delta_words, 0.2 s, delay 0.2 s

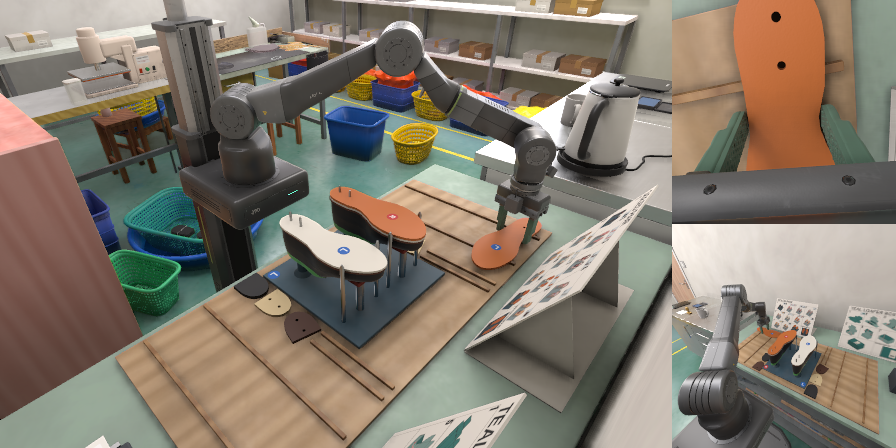R 422 622 857, 0 100 0, 62 0 -79, 63. Base. Camera 650, -2 56 83, 100 3 0

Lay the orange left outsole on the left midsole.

R left 3 up 26 near 1 ccw 1 close 5 B500500500
